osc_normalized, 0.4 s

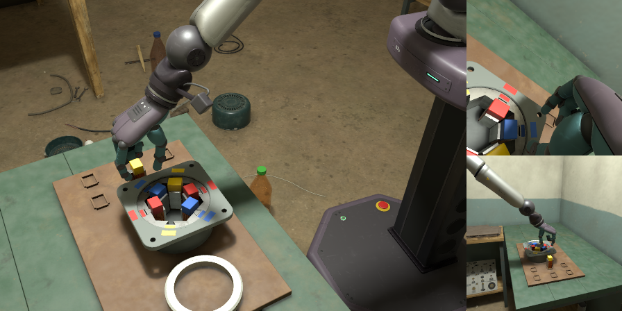R 737 50 120, 1 1 -100, 99 15 1, 25, tips 15 19 124, 15 74 126, 6 44 69, -10 41 62, -22 40 56. Camera 815 729 736, -26 -70 -66, -94 35 0

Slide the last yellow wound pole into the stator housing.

[0.016, -0.306, -0.077, -0.014, 0.006, -0.015, 0.49, 0.000, 0.000, 0.000, 0.000, 0.000, 0.000, 0.000, 0.000, 0.027, 0.000, 0.000, 0.014, -0.004, 0.001, 0.006]
